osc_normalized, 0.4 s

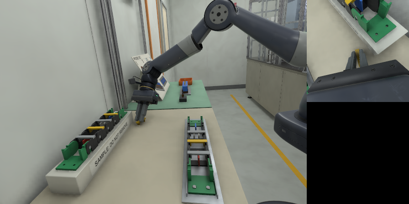R 648 -238 904, 38 46 -81, 76 -65 -1, 12. Base. Camera 641 441 1179, -8 -95 -30, -99 12 -11

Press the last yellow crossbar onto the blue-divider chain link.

[-0.015, 0.014, 0.143, 0.000, -0.041, -0.083, 1.00, 0.000, 0.000, 0.000]
